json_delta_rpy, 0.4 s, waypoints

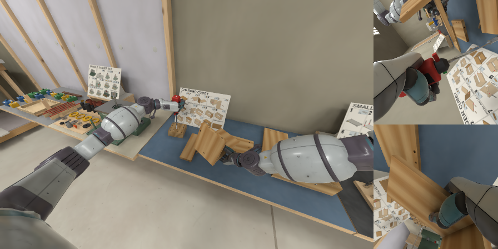R 730 62 886, 51 86 1, 7 -2 -100, 10, tips 26 41 153, 29 74 155, 6 71 154. L 904 338 1042, 96 -26 -7, 26 96 -5, 0, tips 14 -51 143, 28 -40 132, 8 -41 98. Base. Head 22 38. Camera 201 32 1446, 73 29 -62, 37 -93 0

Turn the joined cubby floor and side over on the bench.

{"right": {"position": {"x": -38.1, "y": 1.0, "z": 15.0}, "rotation": {"roll": 9.1, "pitch": 12.5, "yaw": -7.4}, "grip": 0.00, "thumb": {"thumb_x": 5.6, "thumb_y": 37.3, "thumb_z": -16.6}, "index": {"index_x": -0.1, "index_y": -29.7, "index_z": -13.5}, "middle": {"middle_x": 0.4, "middle_y": -12.9, "middle_z": -6.7}}, "left": {"position": {"x": -0.5, "y": -0.1, "z": 0.5}, "rotation": {"roll": 0.0, "pitch": 0.2, "yaw": 0.0}, "thumb": {"thumb_x": 4.2, "thumb_y": -24.9, "thumb_z": -11.1}, "index": {"index_x": -0.9, "index_y": 5.3, "index_z": -4.3}, "middle": {"middle_x": 1.0, "middle_y": 2.4, "middle_z": -4.9}}, "base": {"forward": 0.9, "left": 0.3, "turn_left": 0.0}, "head": {"pan": -0.3, "tilt": 0.0}}
